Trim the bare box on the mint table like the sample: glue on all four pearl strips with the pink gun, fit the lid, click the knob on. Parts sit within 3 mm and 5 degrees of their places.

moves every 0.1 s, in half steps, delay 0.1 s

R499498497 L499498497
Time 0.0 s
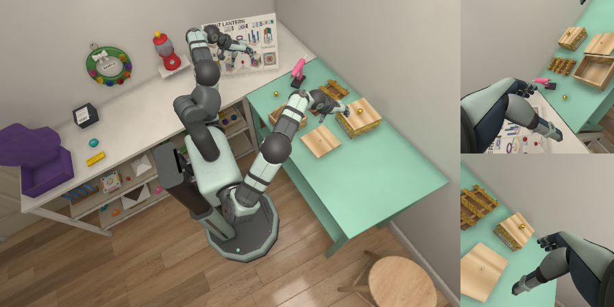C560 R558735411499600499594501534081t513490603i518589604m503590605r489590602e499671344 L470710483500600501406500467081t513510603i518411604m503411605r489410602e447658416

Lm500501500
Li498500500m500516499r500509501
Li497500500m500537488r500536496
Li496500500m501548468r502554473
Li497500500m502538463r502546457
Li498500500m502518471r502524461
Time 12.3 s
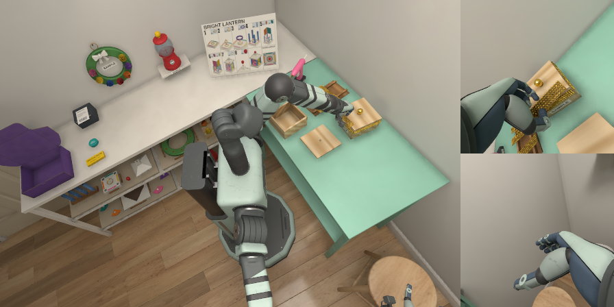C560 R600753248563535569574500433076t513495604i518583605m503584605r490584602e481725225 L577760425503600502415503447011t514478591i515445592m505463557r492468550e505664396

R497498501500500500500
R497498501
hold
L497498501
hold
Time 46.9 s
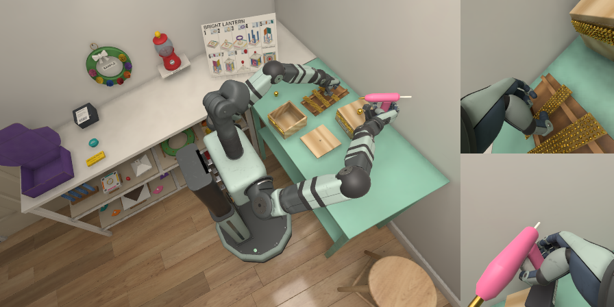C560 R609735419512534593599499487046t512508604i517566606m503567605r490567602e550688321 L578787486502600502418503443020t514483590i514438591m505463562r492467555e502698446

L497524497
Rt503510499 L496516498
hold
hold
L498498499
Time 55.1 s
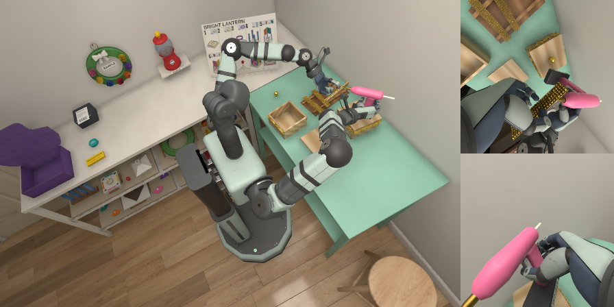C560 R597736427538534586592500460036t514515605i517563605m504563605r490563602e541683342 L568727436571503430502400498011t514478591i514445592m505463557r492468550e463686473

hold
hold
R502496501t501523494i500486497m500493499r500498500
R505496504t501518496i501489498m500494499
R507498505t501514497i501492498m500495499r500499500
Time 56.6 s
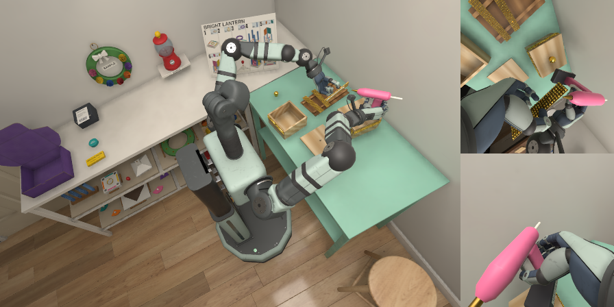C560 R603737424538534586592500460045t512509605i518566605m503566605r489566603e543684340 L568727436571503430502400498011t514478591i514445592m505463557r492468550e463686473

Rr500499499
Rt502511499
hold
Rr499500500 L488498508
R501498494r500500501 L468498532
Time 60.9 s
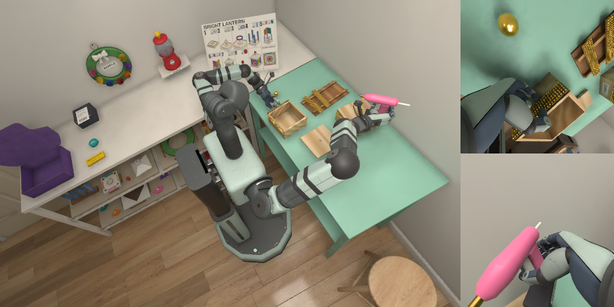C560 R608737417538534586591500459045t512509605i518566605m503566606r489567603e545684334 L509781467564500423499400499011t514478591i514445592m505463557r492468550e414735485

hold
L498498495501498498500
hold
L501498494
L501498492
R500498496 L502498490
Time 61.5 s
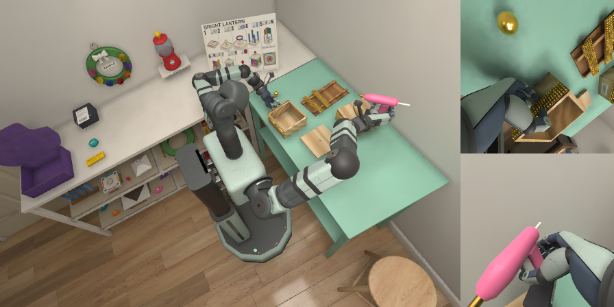C560 R607737417538534586591500459045t512509605i518566605m503566606r489567603e545684334 L510781467565500424499400499011t514478591i514445592m505463557r492468550e413736485

L502498490
L501498492
L499498493
hold
L496498498
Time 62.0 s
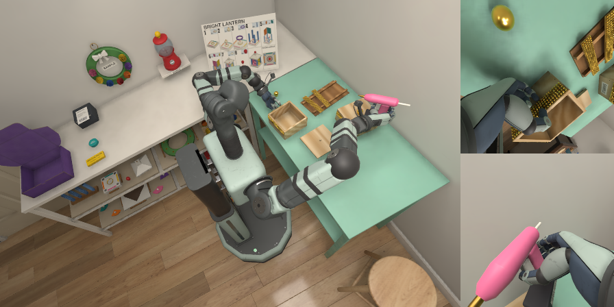C560 R608737417538534586591500459045t512509605i518566605m503566606r489567603e545684333 L510781465565500424499400499011t514478591i514445592m505463557r492468550e414735485

L495498502
L494498504
L494498504
hold
hold
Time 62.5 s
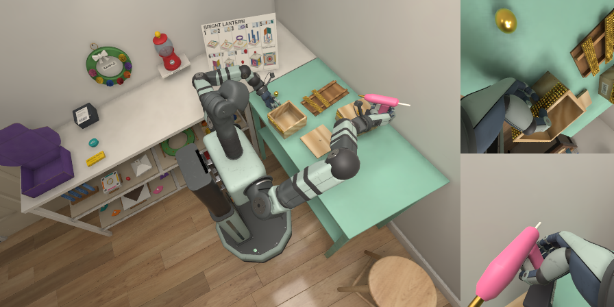C560 R608737417538534586591500459045t512509605i518566605m503566606r489567603e545684333 L510781466565500424499400499011t514478591i514445592m505463557r492468550e414736485

hold
Lt500498499i500503499
Lt500499500i500501500
Lt500501500i500499500
hold
Lt500502500i500498500
Lt500504500i500495500m500500502r500499502
Lt499506499i499493499m500500504r500499504
Lt499504499m500500504r500498505
Lm500500504
hold
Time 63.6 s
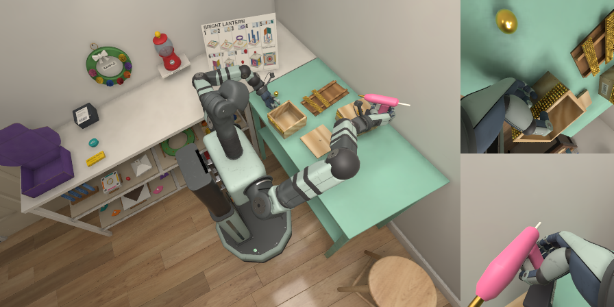C560 R608737417538534586591500459045t512509605i518566605m503566606r489567603e545684333 L510781466565500424499400499020t513484591i514439592m505463560r492467553e414736485

L496498500t500499500r500500501
L488496508r500500501
L483484519503504497500
L483462529510512491500
L499436528522526479500
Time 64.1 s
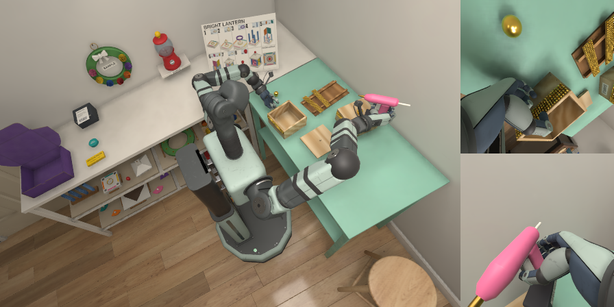C560 R608737417538534586591500459045t512509605i518566605m503566606r489567603e545684333 L508780469564500423498400498021t513484590i514437591m505463562r492466555e413737484

L528412517537540466500
L550398505545552457500
L561392496549558454500
L562394494548560456500
L560392494546560455500
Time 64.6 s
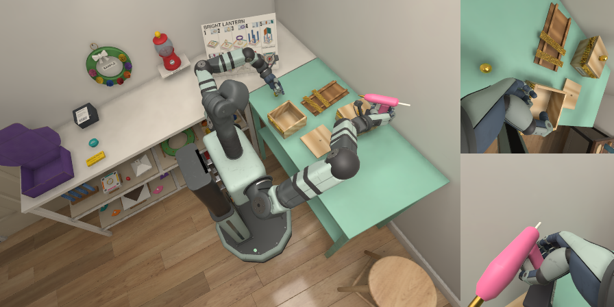C560 R608737417538534586591500459045t512509605i518566605m503566606r489567603e545684333 L515759472533513407463411474020t513484590i514437591m505463562r492466555e423717487

L559394491544562454500
L556400488544562454500
L548418480544564454500
L535444470543564453500
L521478457542566455500
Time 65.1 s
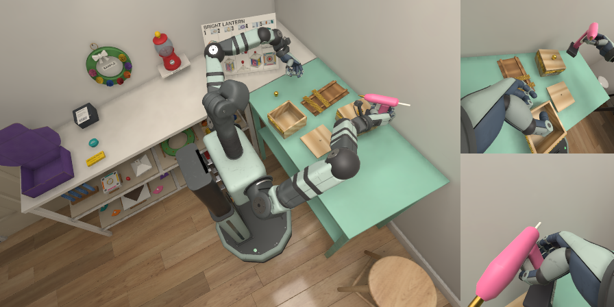C560 R608737417538534586591500459045t512509605i518566605m503566606r489567603e545684333 L529734470492548413418447479020t513484590i514437591m505463562r492466555e443693481

L506510446541566457500
L496536435539566456500e507490494
L486554428539566456500
L483562425539568456500
L479566423538570458500
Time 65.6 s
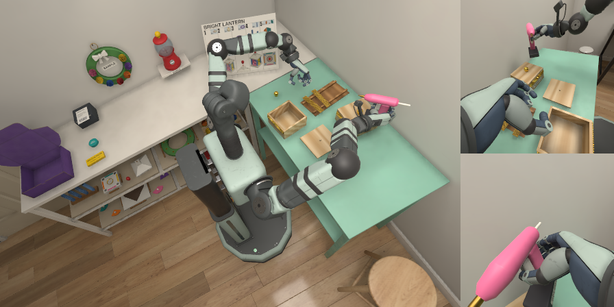C560 R608737417538534586591500459045t512509605i518566605m503566606r489567603e545683333 L530739457475582449404485523020t513484590i514437591m505463562r492466555e447687477

L479568423536568459500
L479570425535568461500
L482574433531564464500
L482582442526556470500e538504497
L486576459518538479500e538514504
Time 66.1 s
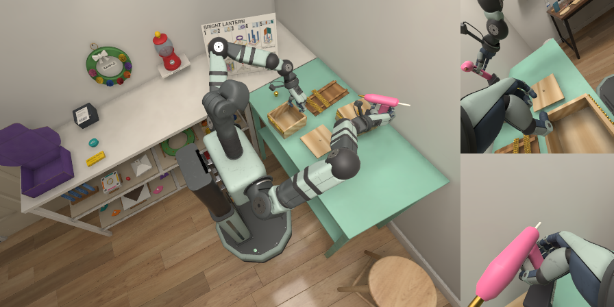C560 R608737417538534586591500459045t512509605i518566605m503566606r489567603e545684334 L526758440490599491433500574020t513484590i514437591m505463562r492466555e451683474

L493558482507518488500e531516505
L498534495e520512504
L496514498
L496500498500500500500
hold
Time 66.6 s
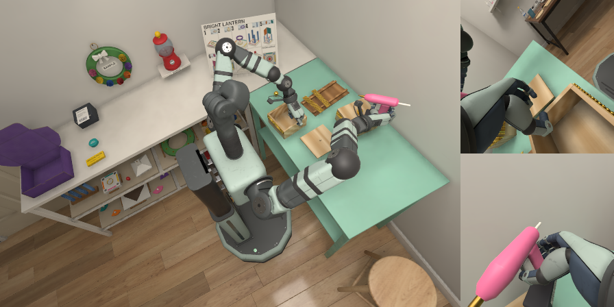C560 R608737417538534586591500459045t512509605i518566605m503566606r489567603e545684333 L525772435500600500447500585020t513484590i514437591m505463562r492466555e456686475

L501498498
hold
hold
hold
L500508500
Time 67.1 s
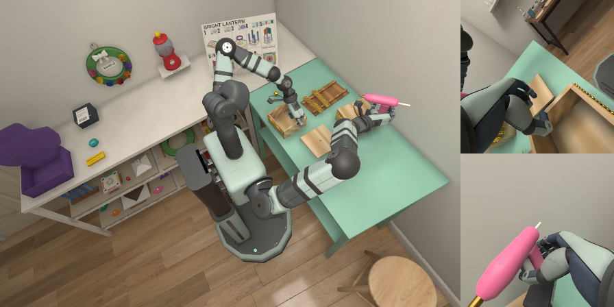C560 R608737417538534586591500459045t512509605i518566605m503566606r489567603e545684333 L525772435500600500447500585020t513484590i514437591m505463562r492466555e457686475

L503520503
L503534503
L501542503
L500536500
L499524497
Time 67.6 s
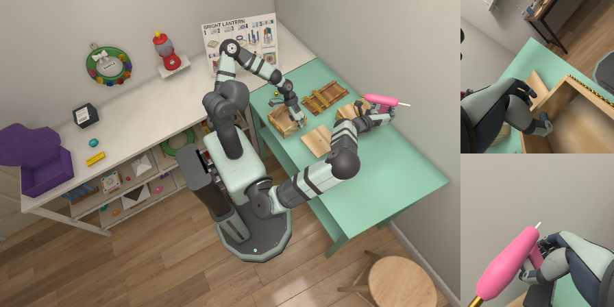C560 R608737417538534586591500459045t512509605i518566605m503566606r489567603e545684333 L526780436499600500447500585020t513484590i514437591m505463562r492466555e460688476

L499512497
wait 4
Lm500500501
L498500499
hold
hold
Lt501497500i501503500
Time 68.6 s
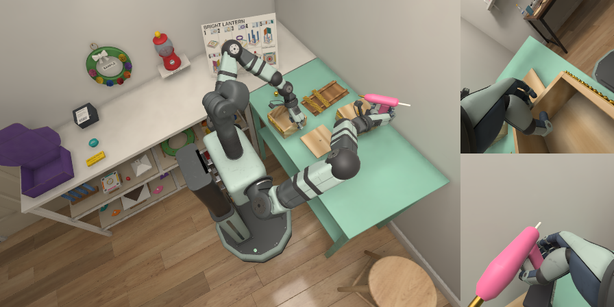C560 R608737417538534586591500459045t512509605i518566605m503566606r489567603e545684333 L526782436500600500447500585020t513483590i514437591m505464562r492466555e462690476

Lt501495500i501505500
hold
Li500505500
Li500505500
Lt500499500i500505500
Lt500498500i500505500
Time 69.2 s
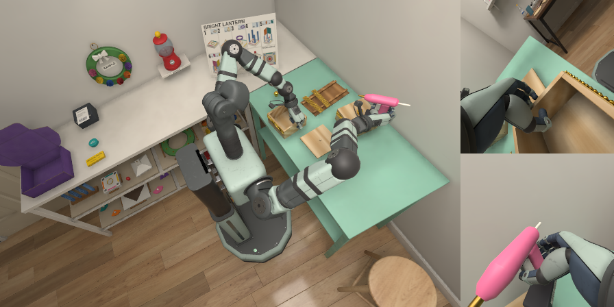C560 R608737417538534586591500459045t512509605i518566605m503566606r489567603e545684333 L526782436500600500447500585012t514478590i514444591m505464562r492466555e462690476

Lt500497500i500505500
Lt500496500i500505500
Li500505500
Lt500497500i500505500
Lt500497500i500505500
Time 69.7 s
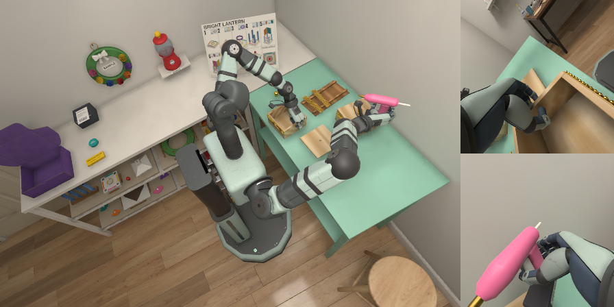C560 R608737417538534586591500459045t512509605i518566605m503566606r489567603e545684333 L526782436500600500447500585005t514474590i515451592m505464562r492466555e462690476

Lt500497500i500501500
Lt500496500i500499500
Lt501497498i501505497
Lt502487492i503514491m500500498r500500498
Lt503480486i505521484
Lt503477484i505522482m500500497r500500497
L499498502500490500500t503476483m500500497
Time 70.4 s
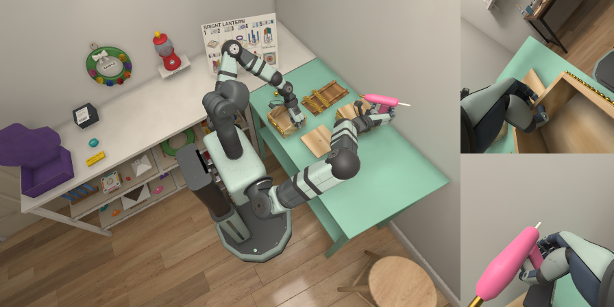C560 R608737417538534586591500459045t512509605i518566605m503566606r489567603e545684333 L526782436500600500447500585000t515471590i516455591m506464561r492466554e462690476

L504498506500474500500i505522481r500500498
L510498513501456498500m500500497r500500498
L515496520501438498500t504476482r500500498
L521496527500428500500
L521496531500426500500m500500497r500500498
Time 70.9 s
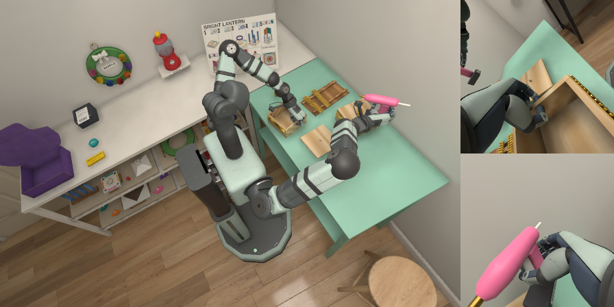C560 R608737417538534586591500459045t512509605i518566605m503566606r489567603e545684333 L528782439500600500424500565000t514471591i516455592m506464557r492466551e459690477

L519496532500426500500e508492492
L515496535502426501500e516486488
L510496537502426501500i506523479m500499499r500499498
L505498539502426501500
L498498539500426500500
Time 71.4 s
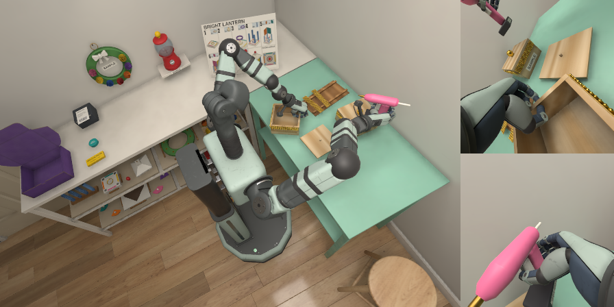C560 R608737417538534586591500459045t512509605i518566605m503566606r489567603e545683334 L533781449500600500400500504000t514471591i516455592m506463554r492466549e461687475

L492496538500426500500
L486496537500424500500m500499499r500499499
L482498536500424500500
L477498532500424500500
L474498530500424500500
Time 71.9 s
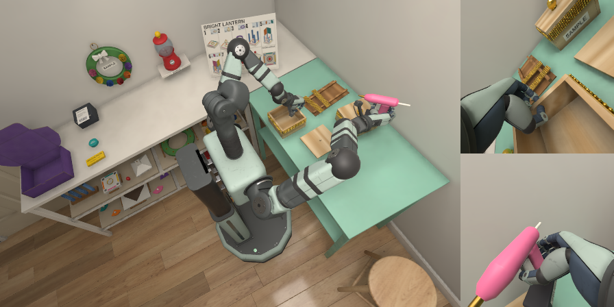C560 R608737417538534586591500459045t512509605i518566605m503566606r489567603e545683334 L531781459500600500420500440000t514471591i516455592m506462553r492465547e472679462

L468496527500424500500e545498457
L463498523499424502500e540504465
L460498517499426502500e535508470
L459498513500426500500e531510474
L457498507500426500500e525512483
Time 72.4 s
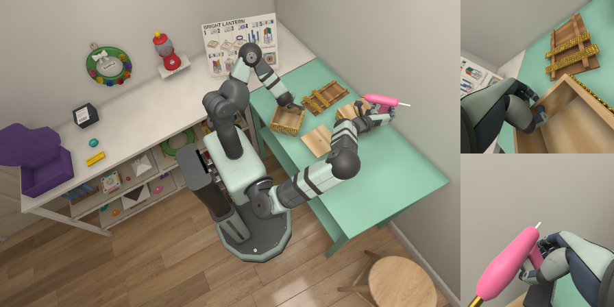C560 R608737417538534586591500459045t512509605i518566605m503566606r489567603e545683334 L523781466500600500475500403000t514471591i516455592m506462552r492464547e483678451

L456498500500424500500e523514488
L456498496500426500500
L458498490500426500500
L462500487500434500500
L473500488500450500500e512506492
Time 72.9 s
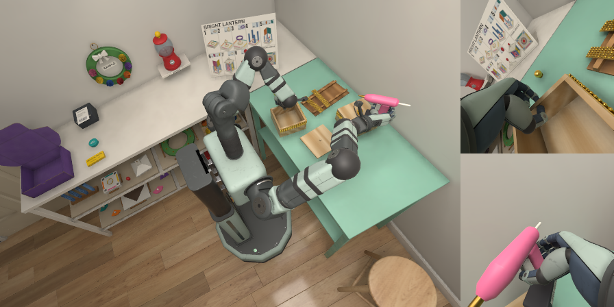C560 R608737417538534586591500459045t512509605i518566605m503566606r489567603e545684333 L512781466500600500542500409000t514471591i516455592m506462552r492464547e487681449

L482500492500468500500e510500487
Le507500490
hold
hold
hold
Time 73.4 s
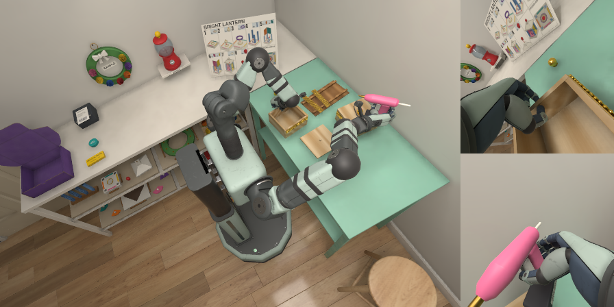C560 R608737417538534586591500459045t512509605i518566605m503566606r489567603e545684333 L508782465500600501563500423000t514471591i516455592m506462552r492464547e489681447

Lt503487492i503513491
Lt499500500i500501500
Lt500501500i500499500
Lt500501500
Lt500501500i500498500
hold
L496500498t500505500i499494500
Lt501507500i499491499m500501504r500501504
L498500499t501509499i499489499m500502506r500501505
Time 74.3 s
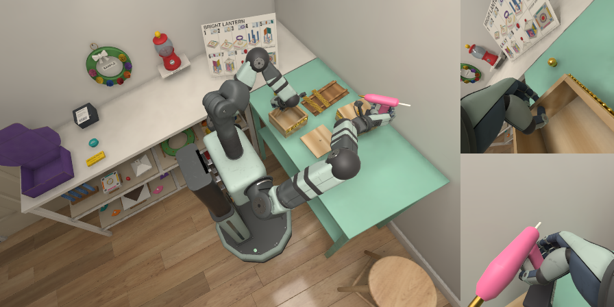C560 R608737417538534586591500459045t512509605i518566605m503566606r489567603e545684333 L508782465500600500563500422004t513473591i515452593m506462552r492464547e489681447

Lt500509500i499489499m500500506r500500506
Lm500500505r500501505
Lt499502500m500500504r500501504
Lm500501504
hold
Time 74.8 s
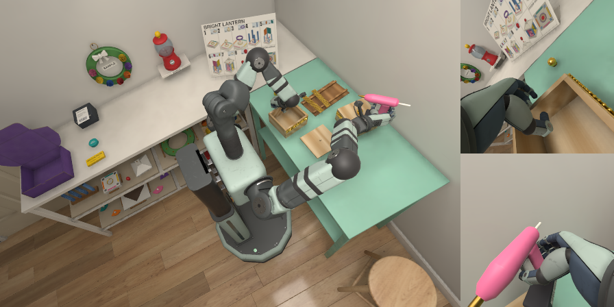C560 R608737417538534586591500459045t512509605i518566605m503566606r489567603e545684333 L508782465500600500563500422021t513484591i514438592m506463560r492466554e489681447

L498490499
L498476499
L510460502500510500500
L532448507500530500500t501500500
L557454514500552500500
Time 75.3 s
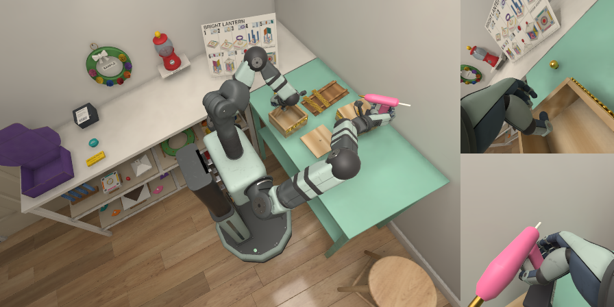C560 R608737417538534586591500459045t512509605i518566605m503566606r489567603e545684333 L509777465500600500561500421020t513483591i514438592m506464562r492466555e487678446

L581470520500572500500
L594488524500584500500
R498498499499500502500 L601500525501592498500
L600506527501592498500
L598508526501592498500
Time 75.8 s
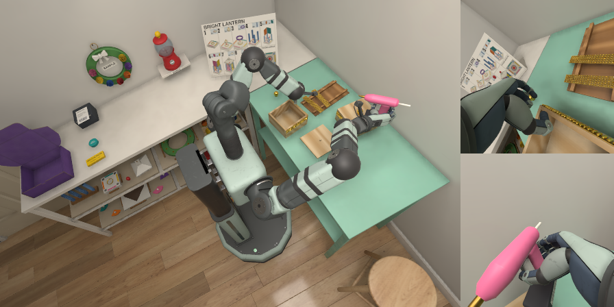C560 R608737417538534586591500459045t512509605i518566605m503566606r489567603e545684333 L530771470500600500501500400020t514483591i514438592m506464562r492466555e485675442

L598512526501592498500
L601518525502592496500
L596528525500588496500
L586540523500580496500
L563548517500560496500
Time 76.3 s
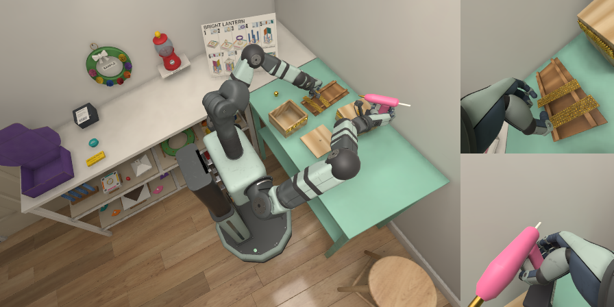C560 R608737417538535586591501459045t512509605i518566605m503566606r489567603e545683333 L557775477501600501427501431020t514483591i514438592m506464562r492466555e485681454

L530548507499532497500
L507534499
L499514497
hold
L496500498
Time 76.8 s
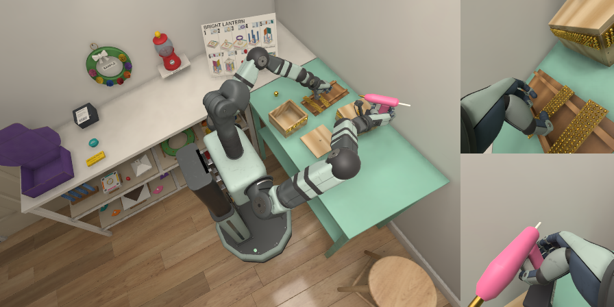C560 R608737417538535586591501459045t512509605i518566605m503566606r489567603e545683333 L566784480502600500411502454020t514483591i514438592m506464563r492466555e488691460

R498498499
L499504497
L500512496502500501500
L500520496
L498526495503498499500
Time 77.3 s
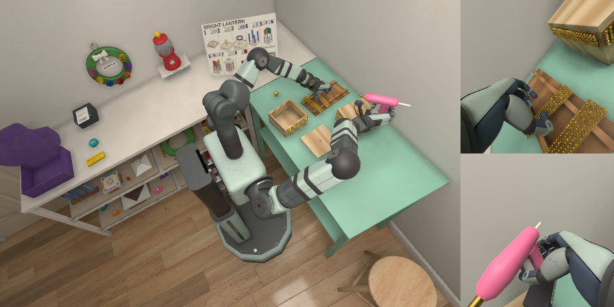C560 R608737417538535586591501459045t512509605i518566605m503566606r489567603e545683333 L566786480502600501411502454020t514483591i514438592m506464563r492466555e489692460

L497526497
L499520497
L498510499
hold
hold
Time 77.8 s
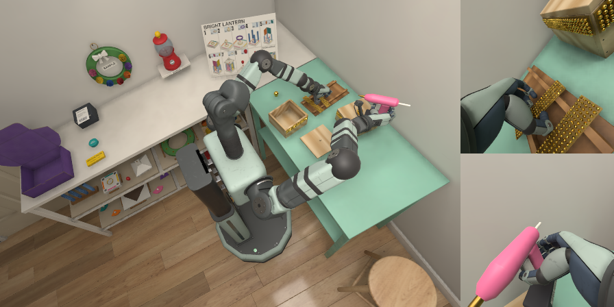C560 R608737417538535586591501459045t512509605i518566605m503566606r489567603e545683333 L566792479503600502412503453020t514483591i514438592m506464563r492466555e492695460

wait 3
Lt500496500i500503500
Lt500495500i500505500
hold
Lt500497500i500505500
Li500505500
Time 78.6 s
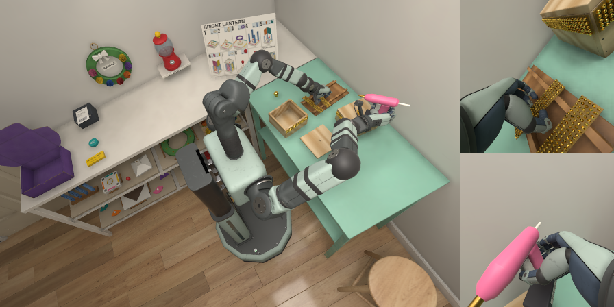C560 R608737417538535586591501459045t512509605i518566605m503566606r489567603e545683333 L566792479503600502412503453014t514479591i514442592m506464563r492466555e491695460

Lt500498500i500505500
Lt500501499i500501499
Lt500498498i500503498m500500498r500500498
Lt501496498i501504498m500500497
Lr500500497
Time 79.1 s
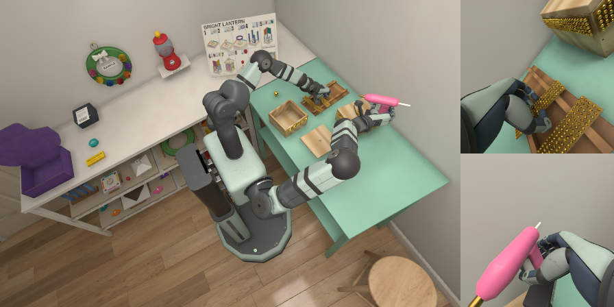C560 R608737417538535586591501459045t512509605i518566605m503566606r489567603e545683333 L566792479503600502412503453013t514479590i514445591m506464562r492466555e491695460

Lt501495498i501506498m500500497
Lt500495498m500500497r500500498
Lr500500498
Lm500500497r500500498
hold
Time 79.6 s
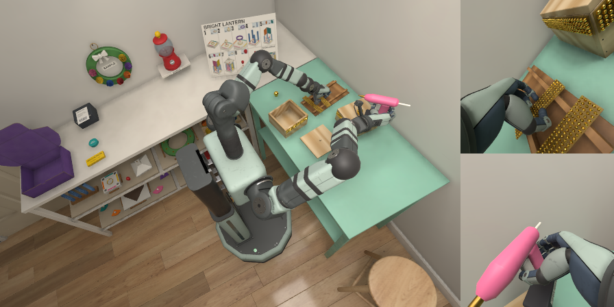C560 R608737417538535586591501459045t512509605i518566605m503566606r489567603e545683333 L566792479503600502412503454011t514478590i515445591m506464557r492466551e491695460

Lm500500498r500502499
hold
Lr500502499
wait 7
R489496491503500499500 L498482499
R479496482 L499464497498498499500
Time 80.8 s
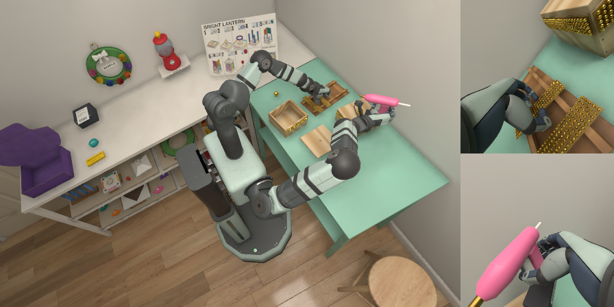C560 R608737417538535586591501459045t512509605i518566605m503566606r489567603e545683333 L566792479503600502412503454011t514478591i515445592m506464555r492469549e491695460

R469494471503500499500 L500440491488490497500
R464492467503500499500 L497426481475478493500
R462492468503500497500 L497432468456460491500
R462494472 L498450455441444489500
R464496478503500499500 L502456451434438491500
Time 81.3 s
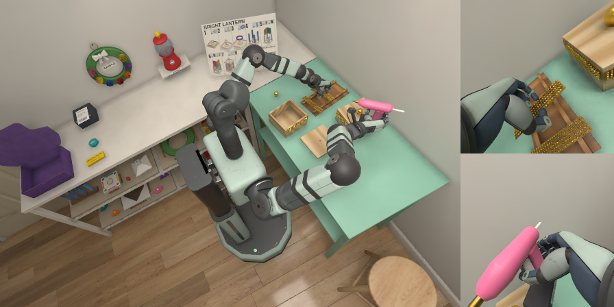C560 R600736410539532587591500459045t512509605i518566605m503566606r489567603e543680328 L566777474510597479423494436011t514478591i515445592m506464555r492469549e485688461

R464496482503500499500 L503452449432440492500
R464496486503500499500 L505444445429440493500
R465494491 L504440443428442494500
R466494498 L504432441425444497500
R469496506501500498500 L504428441423448501500
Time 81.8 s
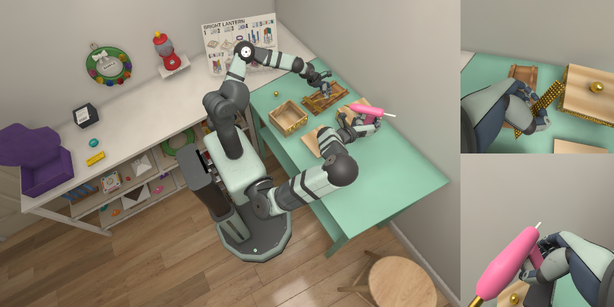C560 R591735406539530587591500459045t512509605i518566605m503566606r489567603e541678327 L568762458539567437463449422011t514478591i515445592m506464555r492469549e476688468

R472498509 L503420440420452504500
R475498513 L501412439418456507500
R478498514 L494402440417462514500
R480498515 L490400443418466516500
R484498511502500501500 L490416454434476515500
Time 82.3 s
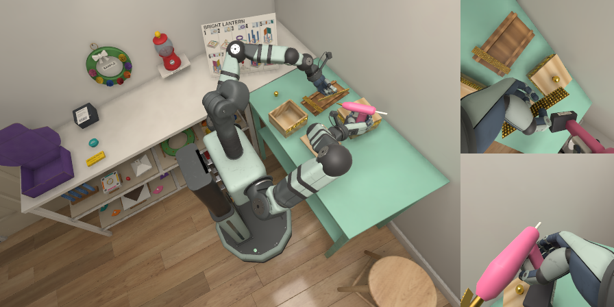C560 R585735409539530587591499459045t512509605i518566605m503566606r489567603e538676333 L569738442565519427493405469011t514478591i515445592m506464555r492469549e467691475

R488498508 L490440467453486512500
L495468482475494507500
L499488493490498502500
hold
R497498497
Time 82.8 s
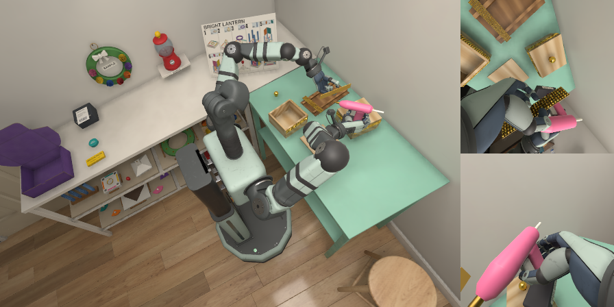C560 R583735411539529587591500459045t512509605i518566605m503566606r489567603e537676337 L568727437571503430502400499011t514478591i515445592m506464555r492469549e464694478

hold
R493496501
R472496523
R453494543
R460496535
R483496514
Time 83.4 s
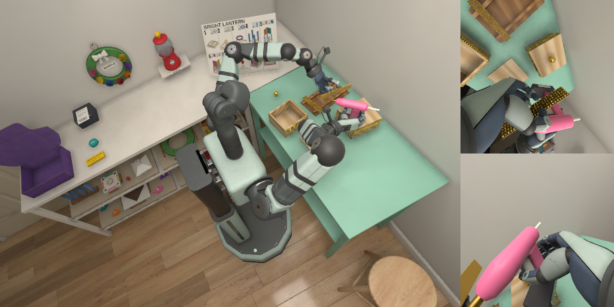C560 R578735416539529587591500459045t512509605i518566605m503566606r489567603e534675343 L568727437571503430502400498011t514478591i515445592m506464555r492469549e464695478

Rt502510499i499496500r500498499
hold
hold
hold
R496498500 L496498498
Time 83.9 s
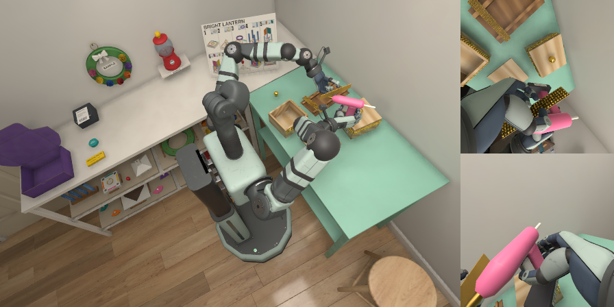C560 R577735418539529587591500459046t513509605i517567605m503566606r489566602e532675346 L568727437571503430502400498011t514478591i515445592m506464555r492469549e464695478

hold
hold
R497496497
hold
hold
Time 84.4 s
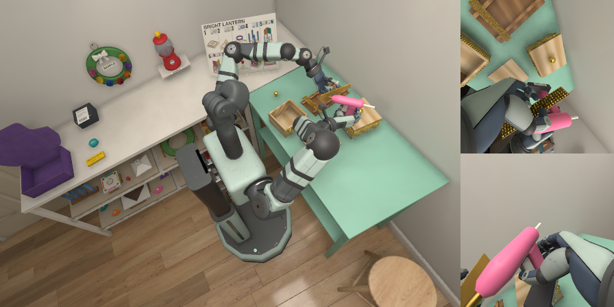C560 R576735418539529587591500459046t513508605i517567606m503566606r489566602e532675346 L568727437571503430502400498011t514478591i515445592m506464555r492469549e464695478

Rt501517498i500492499m501494498
R498498499t502527495i500487498m501492498r501498500
R500498500t503534492i500482497m501490497r501497500
R508498501t503531492m501490497r501496500
R522498505t503527493i500483496m500489497r500495499
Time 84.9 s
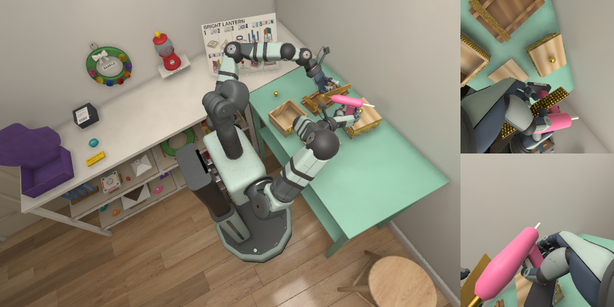C560 R577735419539529587591500459036t513516604i517564605m504565605r490565602e532676346 L568727437571503430502400498011t514478591i515445592m506464555r492469549e464695478

R534500508t503525493i500483496r500495499
R539500511
R541500512500500500500
R543498512
R543500512
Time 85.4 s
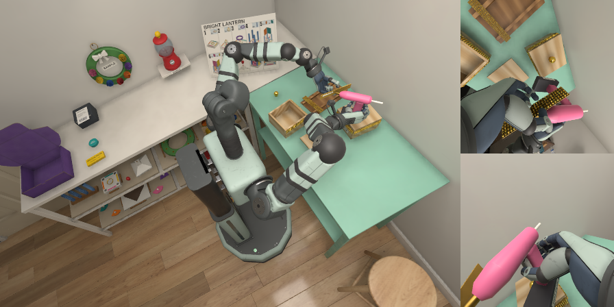C560 R586735422539529587591500459036t513515605i517563605m503563605r489564602e536678344 L568727437571503430502400498011t514478591i515445592m506464555r492469549e464695478

R541498512
R537498510
R529498508
R520498504
R508498501
